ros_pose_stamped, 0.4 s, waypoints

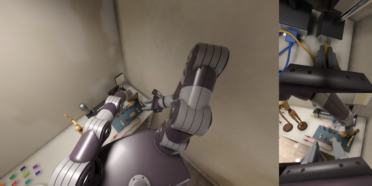R 303 -172 311, 43 62 -66, 83 -56 1, 41. L 605 -105 42, 55 -1 -84, 44 -85 29, 11. Base. Camera 10 -27 921, 54 -19 -82, -34 -94 0
right_pose: {position: {x: 0.3027, y: -0.1724, z: 0.3109}, orientation: {x: -0.805, y: -0.427, z: -0.366, w: 0.189}}
right_gripper: {position: 0.0406}
left_pose: {position: {x: 0.6052, y: -0.1055, z: 0.0424}, orientation: {x: 0.921, y: 0.263, z: 0.274, w: 0.081}}
left_gripper: {position: 0.0108}
base: {forward: 0.0000, left: 0.0000, turn_left: 0.000}

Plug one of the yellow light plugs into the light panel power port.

right_pose: {position: {x: 0.3032, y: -0.1721, z: 0.3110}, orientation: {x: -0.805, y: -0.427, z: -0.366, w: 0.189}}
left_pose: {position: {x: 0.6076, y: -0.1053, z: 0.0427}, orientation: {x: 0.921, y: 0.263, z: 0.274, w: 0.081}}
left_gripper: {position: 0.0000}
base: {forward: 0.0001, left: 0.0001, turn_left: 0.000}
